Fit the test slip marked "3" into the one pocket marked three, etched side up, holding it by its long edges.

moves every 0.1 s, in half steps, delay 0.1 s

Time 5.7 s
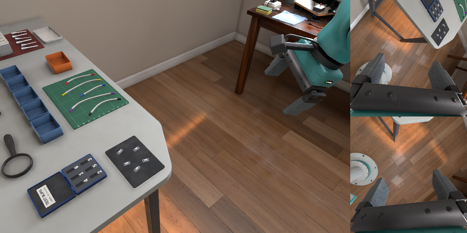C544 R559584357464591521480471594094 L481601265471582549533461586094

hold
R487506503498502501500
R465516504497504505500
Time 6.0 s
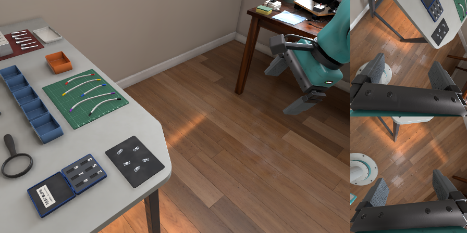C544 R558584357463591521481471594094 L481601265471582549533461586094

R438528508494504512500
R419538513492506516500
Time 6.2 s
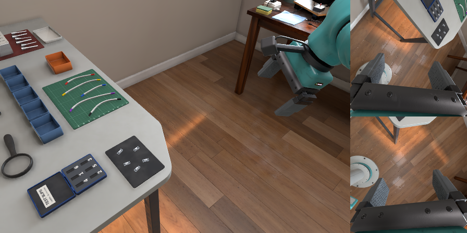C544 R551587358460590519484472595094 L481601265471582549533461586094

R407544515491508517500
R406542513489508519500
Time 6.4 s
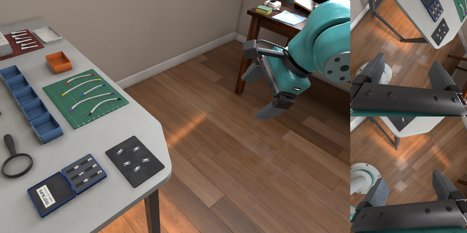C544 R541592359455588517488475596094 L481601265471582549533461586094

R404542514489508519500
R406542516489508519500
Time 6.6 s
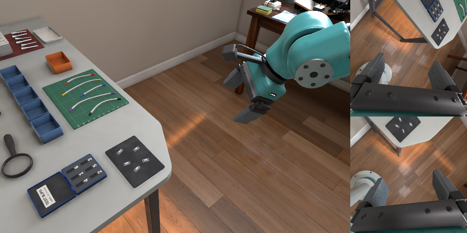C544 R531597361450585515492478597094 L481601265471582549533461586094

R404544514489508519500
R404542514491508517500
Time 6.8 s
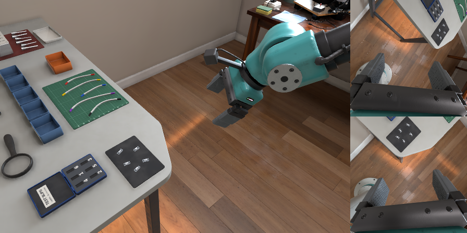C544 R521601363444582513497482598094 L481601265471582549533461586094

R404542514491508517500
R404542514491508520500
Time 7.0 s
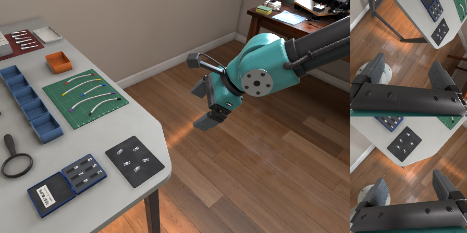C544 R510606364440579512501486599094 L481601265471582549533461586094

R404542514491508520500
R404542514491508517500
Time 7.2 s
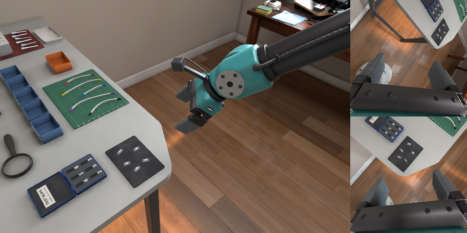C544 R500611366434575511505490599094 L481601265471582549533461586094

R404542514491508517500
R404540514489508519500
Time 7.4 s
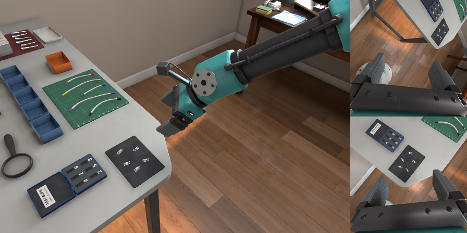C544 R489615367430571510508494599094 L481601265471582549533461586094

R417534512491506517500
R438526508494504512500
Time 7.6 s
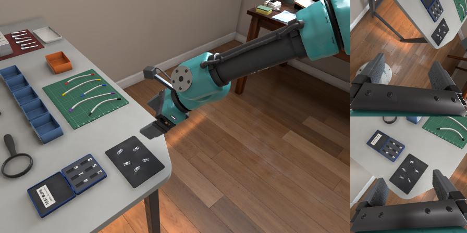C544 R480620369426567510511498599094 L481601265471582549533461586094

R462514507496504508500
R484506502
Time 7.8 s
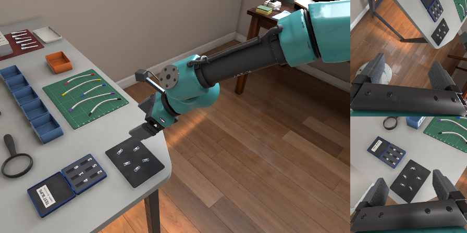C544 R475622369424565510513500599094 L481601265471582549533461586094

hold
hold
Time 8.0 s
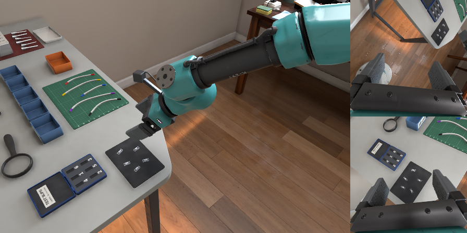C544 R475622370424564510513500599094 L481601265471582549533461586094

R497500502500500500460
R480510503500500500460
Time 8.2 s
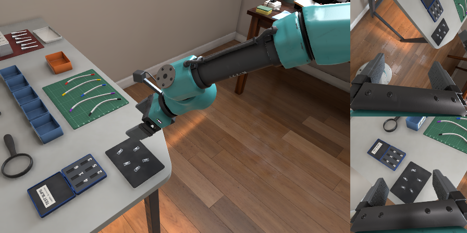C544 R475622370424564510513500599091 L481601265471582549533461586094

R458522508500500500460
R433532512500500500460
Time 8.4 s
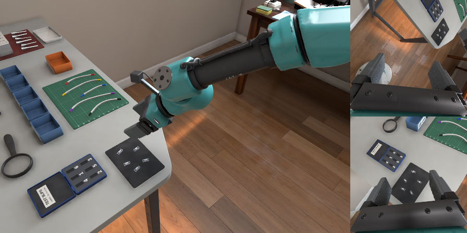C544 R470624371424564510513500599073 L481601265471582549533461586094

R418540516501500502460
R413546515501500502463
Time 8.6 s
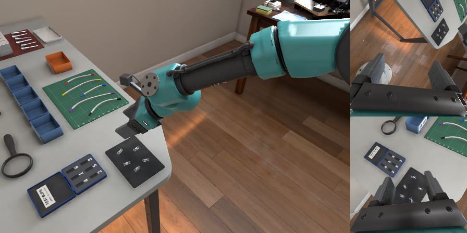C544 R462628372424564510513500599055 L481601265471582549533461586094

R411548517
R413550515
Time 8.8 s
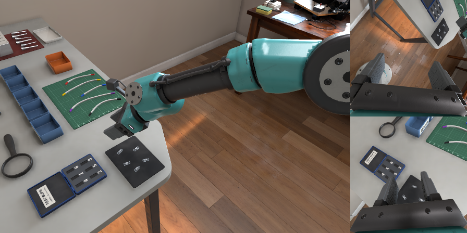C544 R452633374424564510513500599041 L481601265471582549533461586094

R414552514500500503500
R416556513
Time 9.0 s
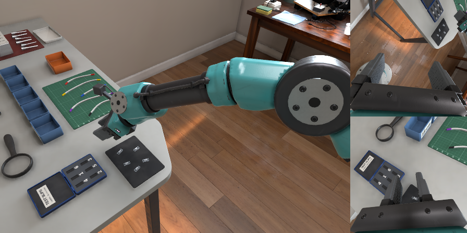C544 R443639376424564509512500599027 L481601265471582549533461586094

R419558510
R432558508502502503500
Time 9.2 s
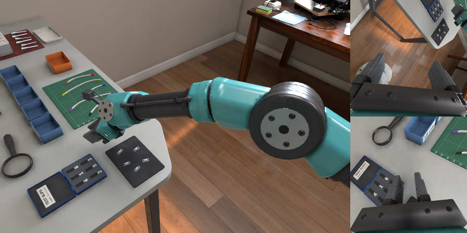C544 R434645377423564509512501599027 L481601265471582549533461586094

R450552504
R470544501501500504500
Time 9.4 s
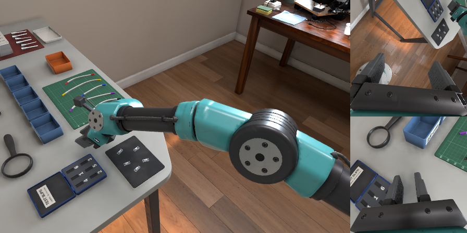C544 R428651377423563510513500599027 L481601265471582549533461586094

R485536497
R494520499
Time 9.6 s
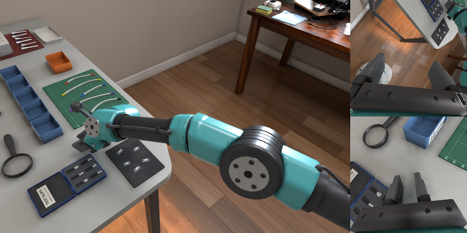C544 R426655377422562510513500599027 L481601265471582549533461586094

hold
hold
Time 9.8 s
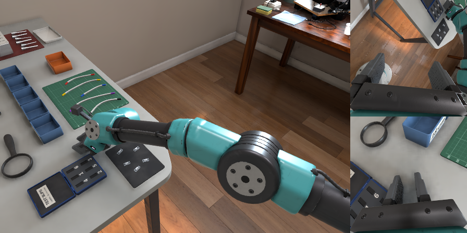C544 R426656377422562510513500599027 L481601265471582549533461586094

R507498492
R515500483
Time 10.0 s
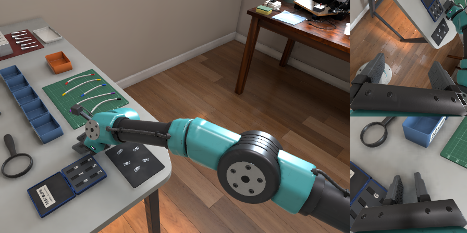C544 R427656376422562510513500599027 L481601265471582549533461586094

R520500477
R523500474
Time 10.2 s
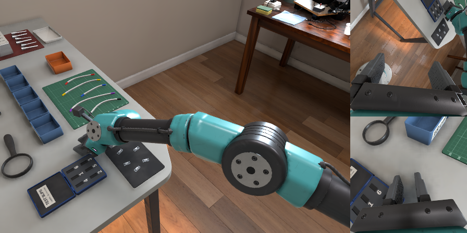C544 R429656374422562510513500599027 L481601265471582549533461586094

R525498473
R525500473
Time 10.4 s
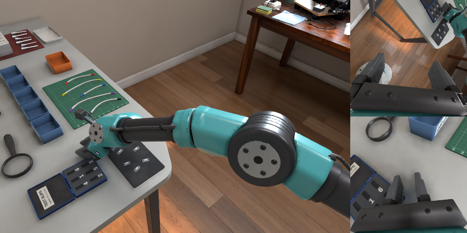C544 R431656371422561510513500599027 L481601265471582549533461586094

R521502475
R516502482
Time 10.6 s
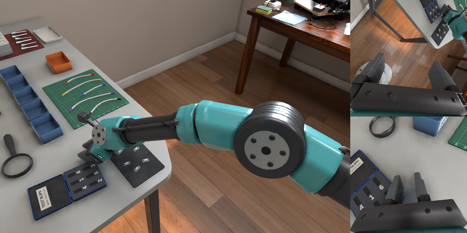C544 R434656368422562510513500599027 L481601265471582549533461586094

R510500490
hold
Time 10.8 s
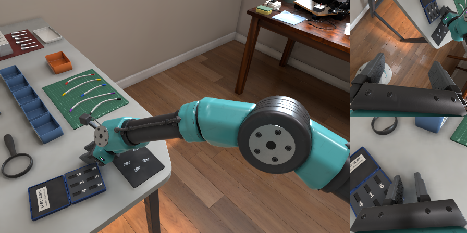C544 R435656367422562510513500599027 L481601265471582549533461586094

hold
hold
R500478500500498500500
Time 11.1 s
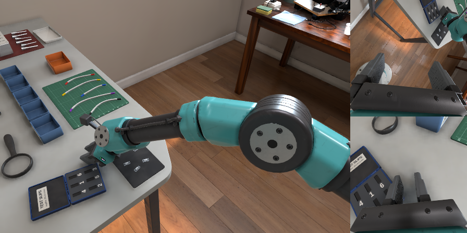C544 R435656367422562510513500599027 L481601265471582549533461586094

R502458499500494500500
R508450497500484500500
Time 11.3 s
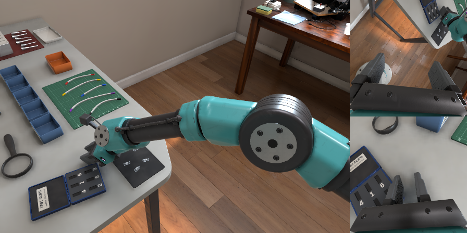C544 R435653367422562509512500599027 L481601265471582549533461586094

R514460492500472497500
R519466492502466499500
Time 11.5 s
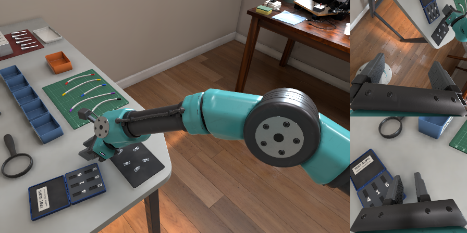C544 R436648366422562503504500600027 L481601265471582549533461586094

R525480490500464500500
R533486490500464500500
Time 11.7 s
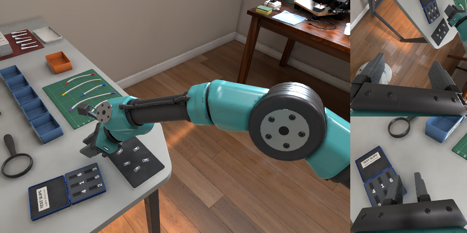C544 R438645365422563494492499600027 L481601265471582549533461586094

R537490489500464500500
R541496488499464498500
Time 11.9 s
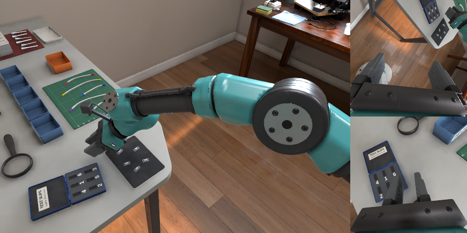C544 R442643364424563484478499598027 L481601265471582549533461586094

R544500488499464498500
R548504487500466500500
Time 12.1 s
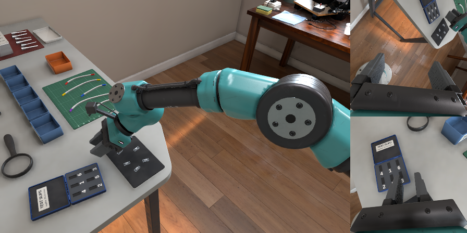C544 R447643362427563474466499594027 L481601265471582549533461586094

R554508488502466499500
R554510485500464497500
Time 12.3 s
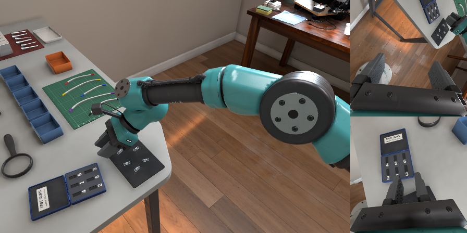C544 R452644361431563465454499589027 L481601265471582549533461586094

R554514485499464498500
R558518487499466498500
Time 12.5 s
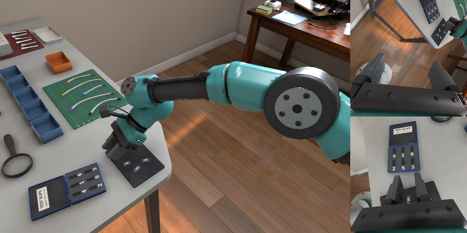C544 R458645359437564457443499582027 L481601265471582549533461586094

R557522485500466497500
R550524489502468499500
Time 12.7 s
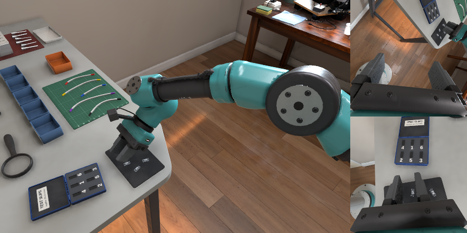C544 R464647358443564449433500574027 L481601265471582549533461586094

R539526492500474500500
R525526493499480498500
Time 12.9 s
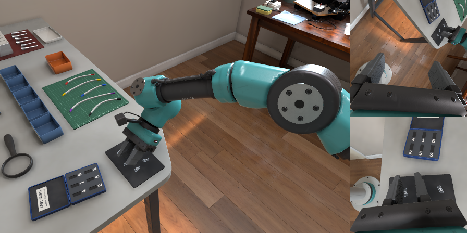C544 R469650357449565443425499566027 L481601265471582549533461586094

R513524494499486498500
R506514498
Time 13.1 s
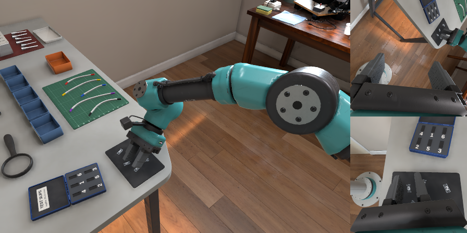C544 R472652356453565440421500561027 L481601265471582549533461586094

hold
hold
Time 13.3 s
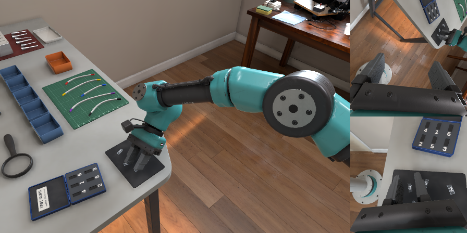C544 R472654356454565439420500560027 L481601265471582549533461586094

hold
R500502500502500499490
R500506497502504499500
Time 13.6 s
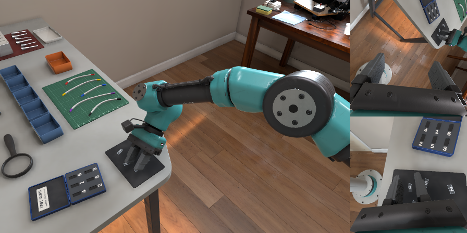C544 R472654356454565439420500560027 L481601265471582549533461586094

R499510496500506500500
R499510498
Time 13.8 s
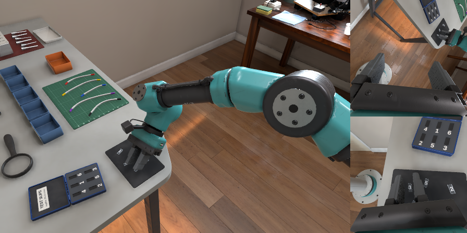C544 R472654355453565440421500561017 L481601265471582549533461586094

R500510500
R500506500
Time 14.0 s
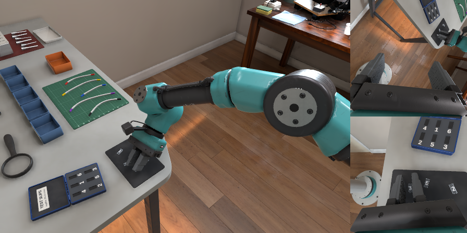C544 R472656355453565440422500562017 L481601265471582549533461586094

R500504500
R500504500
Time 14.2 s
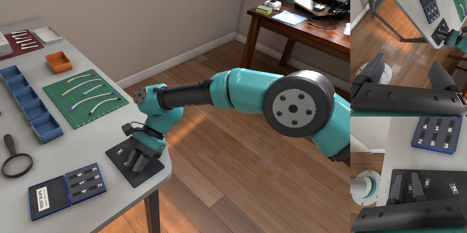C544 R472656355453565440422500562017 L481601265471582549533461586094

R501506502
R500506500
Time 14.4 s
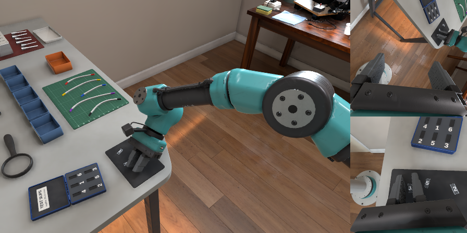C544 R472657355453565440422500562017 L481601265471582549533461586094

R500500500
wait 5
R500498500
R500498500500500500490
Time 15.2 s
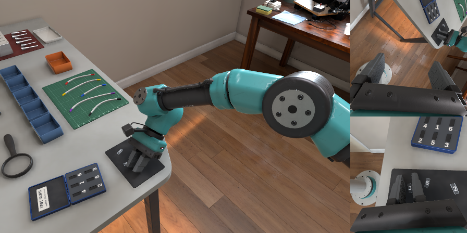C544 R472657355453565440422500562017 L481601265471582549533461586094

R500498500
hold
